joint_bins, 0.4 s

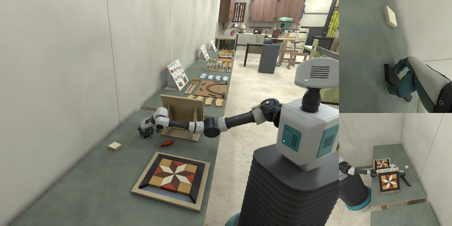R joints 60 32 44 -4 -61 -7, 609 -648 20, -17 -43 -89, 93 -36 0, 44, tips 15 17 124, 24 76 125, 6 77 126, -10 40 66, -21 39 60. Torso joints 224. Base. Camera 910 514 745, -34 -84 -43, -93 37 1

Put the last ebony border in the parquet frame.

128 128 127 128 129 128 80 128 136 128 128 122 128 128 124 128 128 128 128 128 128 128 128 128 128 128
